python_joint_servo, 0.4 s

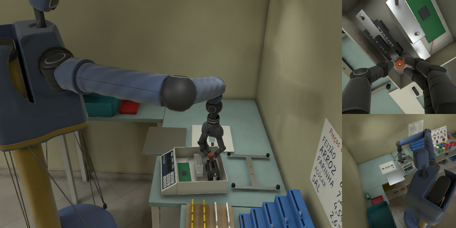R joints 103 62 -121 107 -70 0 19, 684 -475 90, 1 0 -100, -42 91 0, 24, tips 0 -24 176, 15 22 178, -15 23 178. Torso joints 747. Base. Camera -79 -1553 1048, 39 78 -49, 89 -45 -1
arm.servo_j([1.795, 1.079, -2.104, 1.862, -1.219, -0.005, 0.324])
arm.gripper.move(0.024)
arm.move_thumb(0.000, -0.024, 0.176)
arm.move_index(0.015, 0.022, 0.178)
arm.move_middle(-0.015, 0.023, 0.178)
torso.move(0.747)
base.move(0.000, 0.000, 0.000)

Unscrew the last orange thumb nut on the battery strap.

arm.servo_j([1.761, 1.089, -2.060, 1.861, -1.237, -0.014, 1.110])
arm.move_thumb(0.000, -0.024, 0.177)
arm.move_middle(-0.015, 0.022, 0.178)
torso.move(0.749)
